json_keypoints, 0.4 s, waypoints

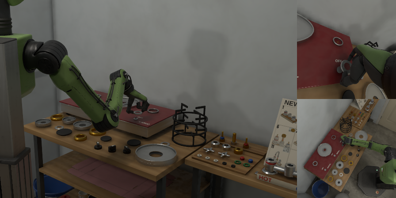R 527 -401 911, 0 0 -100, 58 -81 0, 27, tips 16 18 107, 17 75 108, 6 45 64, -10 43 57. Base. Camera -1250 -767 1559, 94 17 -30, 18 -98 2
{"arm": {"points": [527.2, -401.0, 1031.2, 513.2, -381.9, 911.2, 540.4, -419.9, 911.1], "thumb": [16.3, 18.2, 106.7], "index": [16.7, 75.2, 108.0], "middle": [6.4, 44.8, 64.3], "ring": [-10.0, 42.8, 57.1]}, "base": [0.0, 0.0, 0.000]}

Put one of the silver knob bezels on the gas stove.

{"arm": {"points": [530.6, -391.2, 1033.5, 521.4, -378.9, 913.4, 540.9, -403.4, 913.5], "thumb": [16.5, 22.0, 105.9], "index": [17.4, 71.1, 106.2], "middle": [6.4, 44.9, 64.3]}}
